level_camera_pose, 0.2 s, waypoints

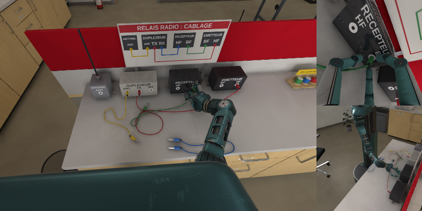R 201 608 575, -9 31 95, 85 -48 23, 39, tips 0 -27 152, 24 14 152, -24 14 152. Base. Head 86 52. Camera 653, 0 79 61, 100 0 0
R550652394491531595585452523039t500500500i500500500m500500500 B500500500 E500500

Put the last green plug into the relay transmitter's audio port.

R551651390491531595585452523037i499500500 E499500
